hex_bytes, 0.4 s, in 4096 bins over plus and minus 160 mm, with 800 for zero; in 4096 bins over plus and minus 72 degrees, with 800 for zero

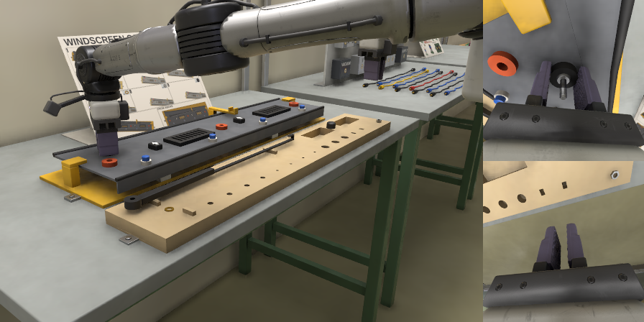R 351 190 1198, 0 100 0, 69 0 73, 13. L -278 304 909, 1 100 0, -37 0 93, 34. Base. Camera 344, 1 34 94, 100 -2 0

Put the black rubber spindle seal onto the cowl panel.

800800800800800800DC9800800800800800800896800800800
